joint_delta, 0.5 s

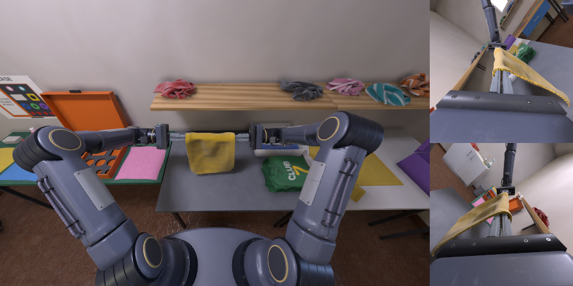R joints 6 43 -11 89 68 88 165, 511 -91 299, -1 100 -7, 50 7 87, 4. L joints 27 43 13 86 53 84 172, 512 144 300, 1 -100 -7, -50 6 -86, 4. Torso joints 522. Base. Head 0 48. Camera 53 1 775, 67 0 -74, 0 -100 0

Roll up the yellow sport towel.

R492569496376493499556496 L373563319378581570506496 T498 B500500500 E501500
